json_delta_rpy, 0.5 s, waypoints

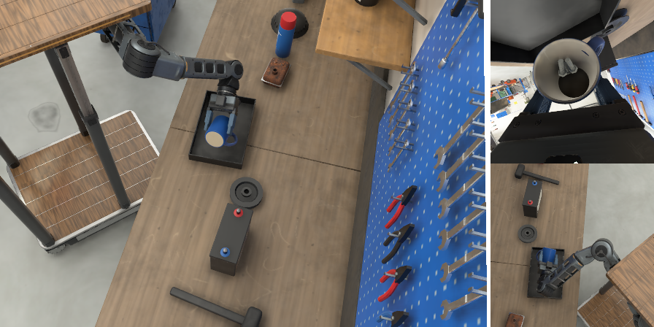R 445 -593 122, -63 -68 -37, 65 -73 22, 76. Camera -25 -1381 1564, 29 38 -88, 85 -52 6

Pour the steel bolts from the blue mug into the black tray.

{"arm": {"position": {"x": 0.6, "y": -0.6, "z": 3.6}, "rotation": {"roll": 1.1, "pitch": 13.4, "yaw": 6.2}, "grip": 0.71}}
